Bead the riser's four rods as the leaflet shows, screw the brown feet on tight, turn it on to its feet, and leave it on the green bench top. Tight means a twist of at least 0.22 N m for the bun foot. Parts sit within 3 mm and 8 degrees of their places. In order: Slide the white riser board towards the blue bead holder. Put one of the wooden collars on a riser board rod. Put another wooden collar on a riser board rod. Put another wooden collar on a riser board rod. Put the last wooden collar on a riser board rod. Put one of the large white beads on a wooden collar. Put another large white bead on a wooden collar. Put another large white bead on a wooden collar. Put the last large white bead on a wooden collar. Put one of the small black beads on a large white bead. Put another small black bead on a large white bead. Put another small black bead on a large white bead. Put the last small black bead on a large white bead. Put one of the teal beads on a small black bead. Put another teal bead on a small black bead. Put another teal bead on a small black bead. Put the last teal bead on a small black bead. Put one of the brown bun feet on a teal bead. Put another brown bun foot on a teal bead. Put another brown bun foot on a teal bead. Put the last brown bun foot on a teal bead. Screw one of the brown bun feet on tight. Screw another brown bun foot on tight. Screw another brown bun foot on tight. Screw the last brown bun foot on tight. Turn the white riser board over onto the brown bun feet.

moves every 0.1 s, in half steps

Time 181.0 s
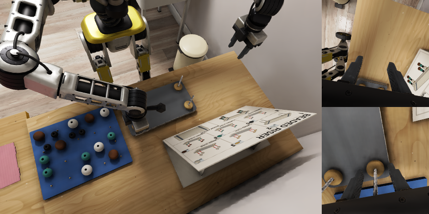C566 R492680306500600500543500410051e425598312 L586645376500600500547500412052e591602447

R500480500e498480502
R498458500
R495432503
R487410505502500500497
R474404509
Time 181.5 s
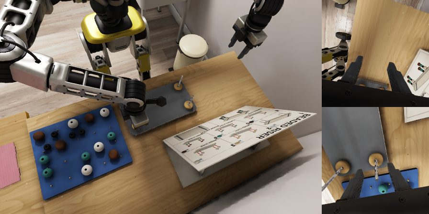C566 R490666307500600500543500410048e421589313 L586644376500600500547500412052e591602447

R460416514
R445452521
R431490527
R427530528
R429558528
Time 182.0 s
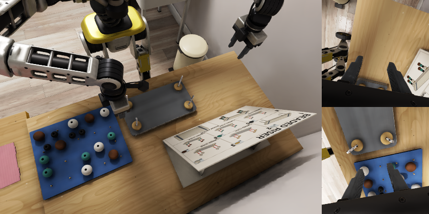C566 R475657313500600500543500410048e404585315 L586644377500600500547500412052e591602447

R431572527e445522507
R438570524500502500500e451522508
R451556520
R467540513
R484520507
